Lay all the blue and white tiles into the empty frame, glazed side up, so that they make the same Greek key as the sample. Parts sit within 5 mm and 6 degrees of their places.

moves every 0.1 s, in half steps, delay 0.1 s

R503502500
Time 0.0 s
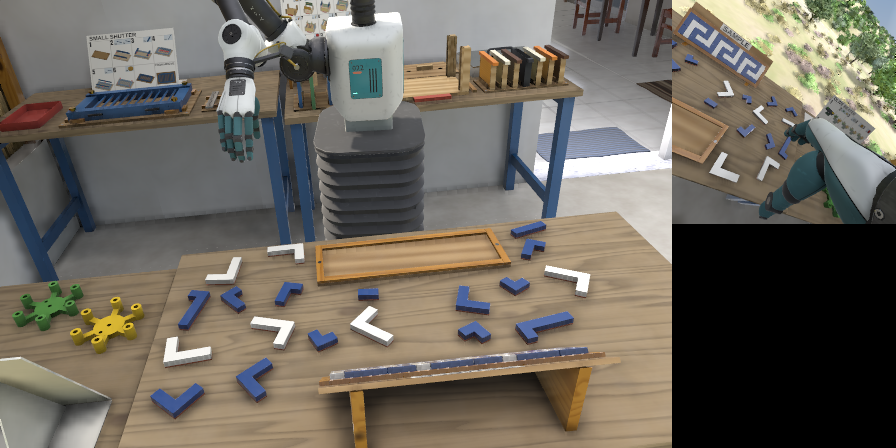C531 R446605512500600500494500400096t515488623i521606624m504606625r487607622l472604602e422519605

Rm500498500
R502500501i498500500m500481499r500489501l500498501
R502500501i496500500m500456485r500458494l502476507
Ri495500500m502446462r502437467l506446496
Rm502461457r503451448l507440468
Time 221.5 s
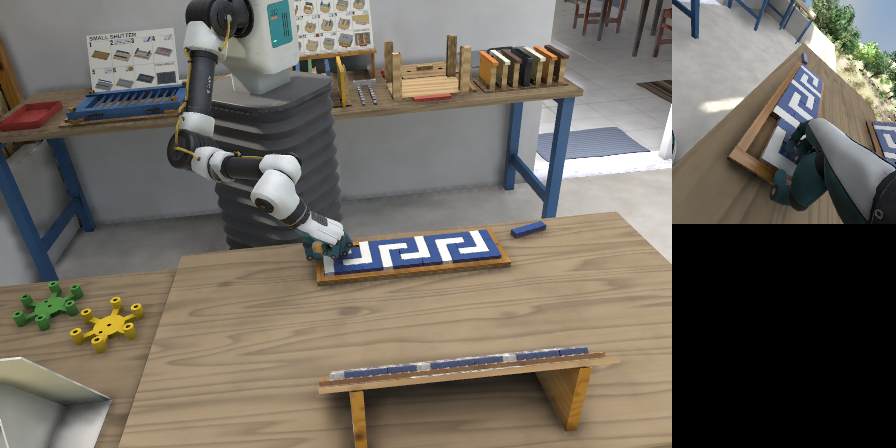C531 R482672494499600502600501507016t517525607i517569608m507544568r490542560l478540554e403621545

R499488502i500499500
R502480501m500500502
R502476501r500500502l500500501
R502478501
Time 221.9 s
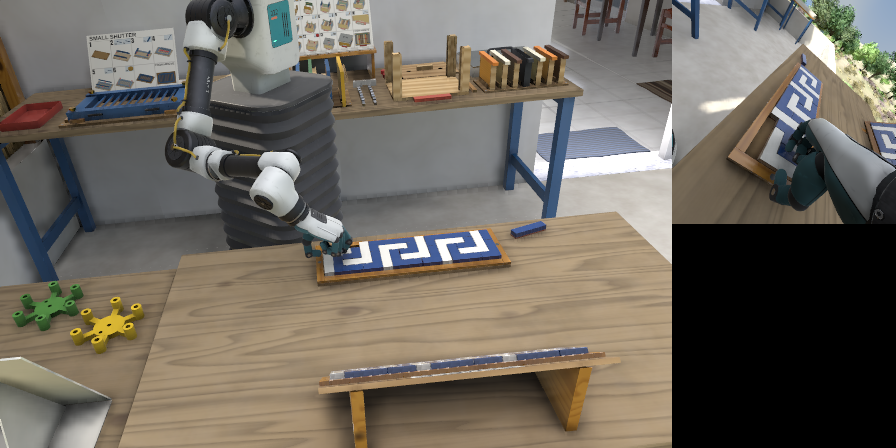C531 R482669494499600502600501507016t517525606i517569607m507544574r490540564l479538558e402620544

R500484503l500501501
R500490503
Rl500501501
hold
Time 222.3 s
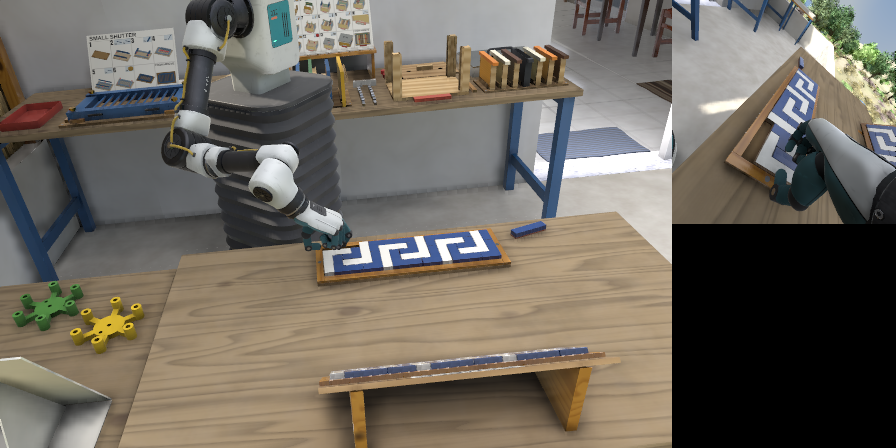C531 R482665494499600502600501507016t517525606i517569607m507544574r490540566l478539559e400619543

hold
B503501503
B510504514
B520509528
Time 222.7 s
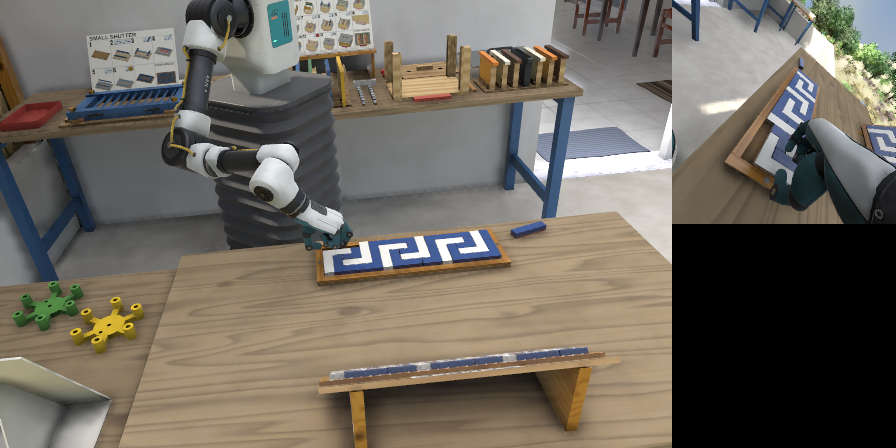C531 R483665494499600502600501508016t517525606i517569607m507544574r490540566l478539559e401619542

B529513541
R508504499502500501500 B537517551
R506502500 B541519557
B542520558
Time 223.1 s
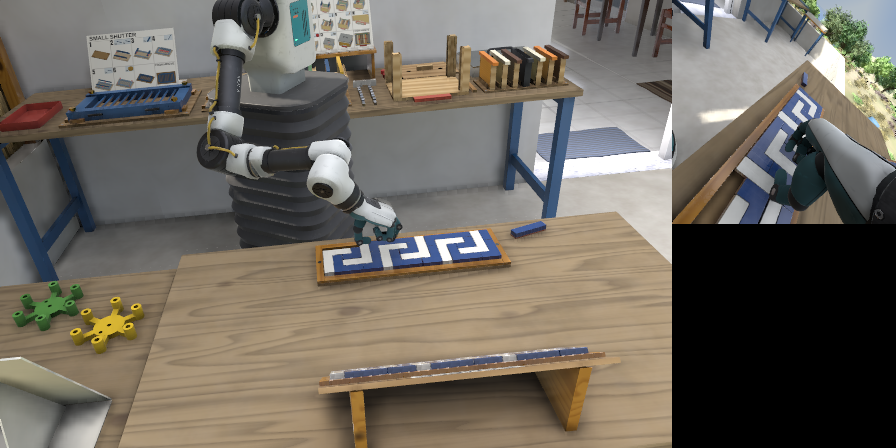C531 R510665497499600502598501519016t517525606i517569607m507544574r490540566l478539559e424619536

B540519557
B535517551
B528513540
B520509528
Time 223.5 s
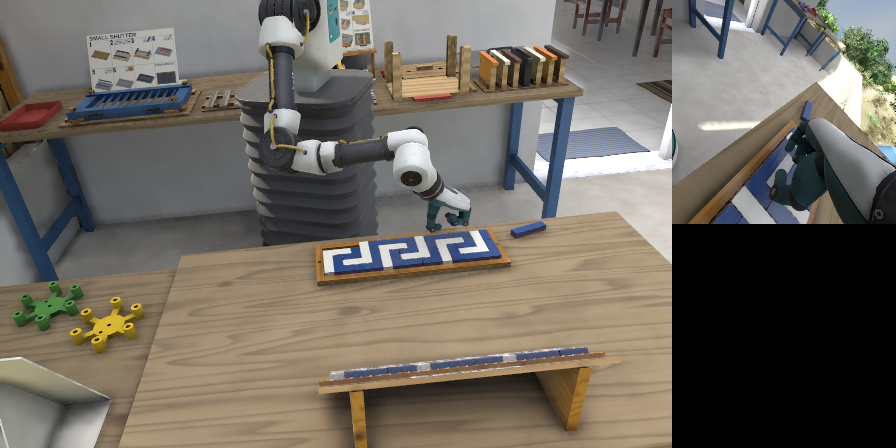C531 R555665509498600502593501537016t517525606i517569607m507544574r490540566l478539559e459619531

B510504514
hold
hold
hold
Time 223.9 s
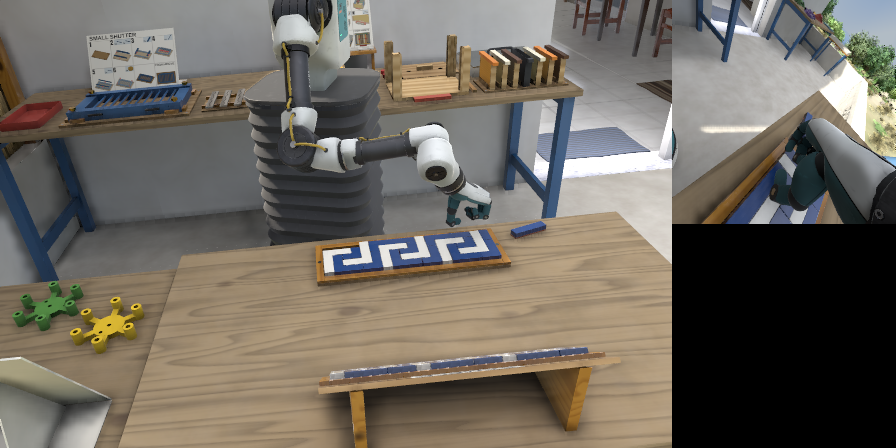C531 R563665512498600502592501540016t517525606i517569607m507544574r490540566l478539559e470619531

hold
hold
hold
hold
